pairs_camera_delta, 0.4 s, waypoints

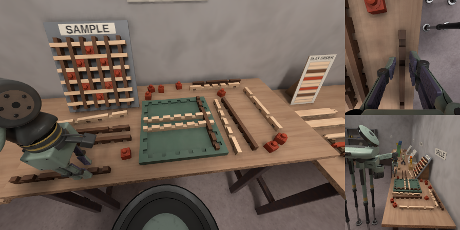R -251 147 367, 0 68 73, 12 72 -68, 27. Base. Head -7 47. Camera 416, 0 -68 -73

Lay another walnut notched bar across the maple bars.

position x=+0 y=+12 z=+13 rotation rx=+0.2 ry=+0.1 rz=-0.1 | base forward=+0 left=-1 turn_left=+0.0 | head pan=-1.0 tilt=+0.0
